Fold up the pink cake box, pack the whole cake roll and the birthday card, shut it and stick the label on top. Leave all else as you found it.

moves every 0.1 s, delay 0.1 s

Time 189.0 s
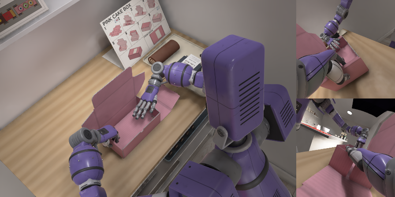C554 R494794440495586450451454426029t551605574i527644597m504654602r482645597e565748449 L452783394504600506433507426006t516463623i523443625m503443624r489457556e457737308

L499504500t502474488i498511495m502513494
L499506500499499500500t501477490i499510496m501511495
L499510500498499500500t501479492i499509497m500510496
L499514500497500501500t501481492i499508497m499509496
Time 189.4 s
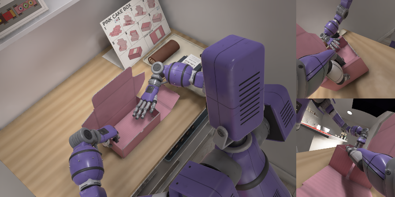C554 R494794440495586450451455426029t551605574i527644597m504654602r482645597e565748449 L452783394503600506434507426006t515464623i523442624m506443624r489457556e457737308

L499516499t500481493i499507497
L499517499t502482493i499507497
L498518499497499499500m500507497
Lt501482494i499506498
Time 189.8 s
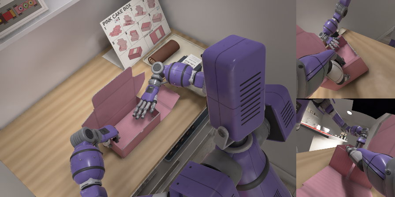C554 R494794440496586450450454426029t551605574i527644597m504654602r482645597e565748448 L452783395501600505433504426006t516464623i523443624m506444624r489457555e457737308

Lt501483494
hold
Rt501500500 L498517498
Lt501484494m499505498
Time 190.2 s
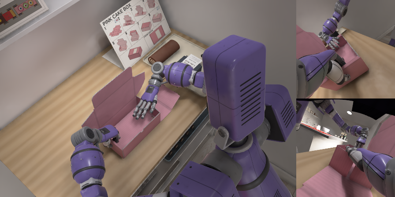C554 R494794440496586450450454426029t551605574i527644597m504654602r482645597e565748448 L452784395500600504433503425006t516465623i523444624m506444623r489457554e457737309

Lt501486496i499503499m499504499
Rt499500500 Lt500488496
L498518498i500502499m500503499
L498519498t500489497
L498519498i500502500
Rt501500501 Lt500490497m500502499
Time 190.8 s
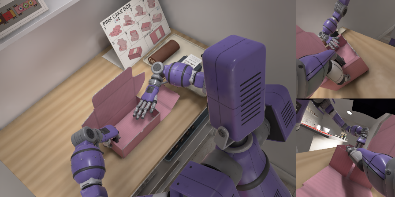C554 R494794440496586450451454426028t550605574i527644597m504654602r482645597e565748448 L452784395499600505433503425006t516465624i523444624m506444623r489457554e457737309

Li500501500
Lm500501500
Rt499500501
Rt500499501
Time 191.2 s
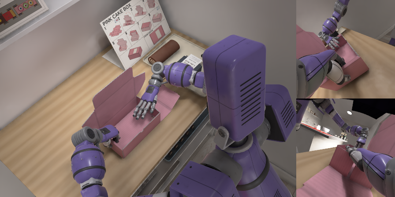C554 R494794440496586450451454426028t552605574i527644597m504654602r482645597e565748448 L452784395499600505433503426006t516466624i523445624m506445623r489457554e457737309

Lt500490497
Rt501498501
hold
Rt500499501 Lt500491498
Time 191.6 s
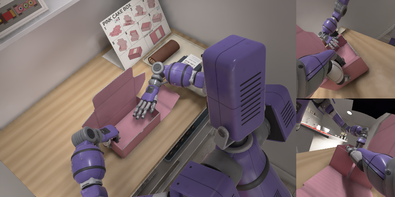C554 R494794440496586450450454426028t551605574i527644597m504654602r482645597e565748448 L452784395499600505433503426007t516466624i523444624m506445624r489457554e457737309

Rt501499501 Lt500492498i500499500m500501500
L498519497t500493498m500499500
Rt502499501 Lt500493498
L498519497t500494498
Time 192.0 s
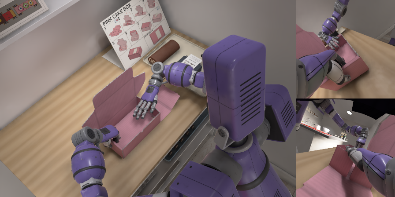C554 R494794440496586450450454426029t551605574i527644597m504654602r482645597e565748448 L452784395499600505433503426008t516467624i523444624m506445624r489457554e457737309

L498520497i500499500r500500503
Li500499501r500500504
Lt500494499
Lr500501505
hold
Lm500500501
R498501501500500500500 L498502501500500500500
hold
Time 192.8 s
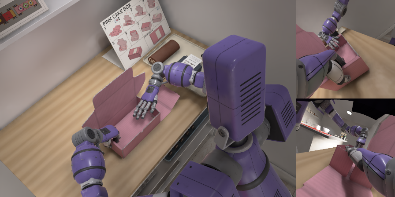C554 R494794440496586450450454426029t553604574i527644597m504654602r482645597e565748448 L452784395499600505433503426010t516468624i523442625m506444624r489458553e457737308

Lt500494499i500501500m500501500
Lm500503499
L500504501
R500504500
